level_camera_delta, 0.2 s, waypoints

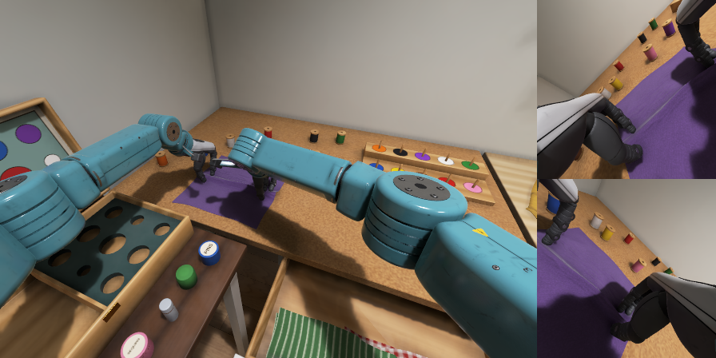R -8 445 482, 0 100 0, 39 0 92, 22, tips 15 22 125, 21 55 125, 4 62 125. L -180 445 555, 1 100 1, -38 1 -92, 32, tips 15 -21 124, 21 -56 126, 4 -81 126. Base. Head 0 40. Camera 1260, 0 64 77, 100 0 0

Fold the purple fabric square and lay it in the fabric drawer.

R501503501500500500495t500501500i500496500m500495500 L500503499499500500494t500495499i500509498m500502500 B500500500
